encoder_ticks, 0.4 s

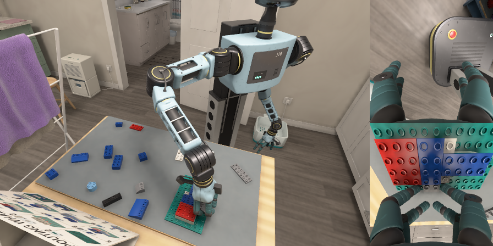R joints 92 84 -111 91 -82 62 50, 448 -471 867, 15 14 -98, -69 73 0, 36, tips 18 -27 130, 19 25 130, -19 10 127, -19 -11 127. L joints -35 -7 24 69 -154 42 -134, 59 268 469, 0 -17 -98, 0 -98 17, 112, tips 19 66 131, 19 -66 131, -19 -66 131, -19 66 131. Torso joints 699. Base. Camera 722 -704 1499, -70 35 -62, 43 90 3
3096,3005,790,3080,1117,2757,2615,36,18,-27,130,19,25,130,-19,10,127,-19,-11,127,1652,1968,2317,2839,296,2527,522,112,19,66,131,19,-66,131,-19,-66,131,-19,66,131,699,0,0,2048

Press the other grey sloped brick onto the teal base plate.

3147,3139,843,3163,1031,2865,2911,37,18,-27,131,19,27,131,-19,25,131,-19,-25,131,1652,1968,2317,2839,296,2527,523,112,19,66,131,19,-66,131,-19,-66,131,-19,66,131,699,0,0,2048
